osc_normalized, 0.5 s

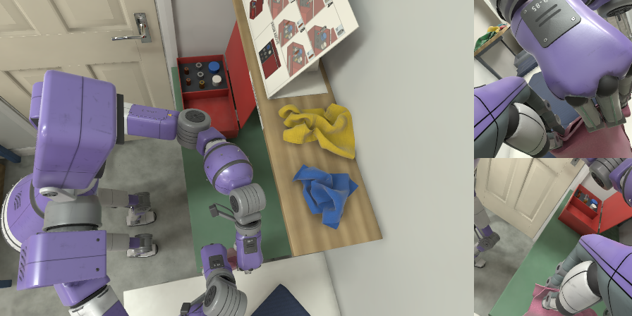R 380 -245 268, 0 -14 -99, -2 99 -14, 0, tips 15 39 125, 21 50 126, 2 49 127, -13 49 123. L 467 -245 269, 0 -14 -99, -2 99 -14, 0, tips 15 -42 124, 23 -52 125, 6 -52 127, -13 -47 122. Base. Camera 364 -247 1113, 15 34 -93, 98 -15 11

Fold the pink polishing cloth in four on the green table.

[0.001, -0.011, -0.008, 0.000, 0.000, 0.000, 1.00, 0.000, 0.000, 0.000, 0.000, 0.000, 0.000, 0.000, 0.000, 0.000, 0.000, 0.000, 0.000, -0.003, -0.008, -0.008, 0.000, 0.000, 0.000, 1.00, 0.000, 0.000, 0.000, 0.000, 0.000, 0.000, 0.000, 0.000, 0.000, 0.000, 0.000, 0.000, 0.000, 0.000, 0.000]
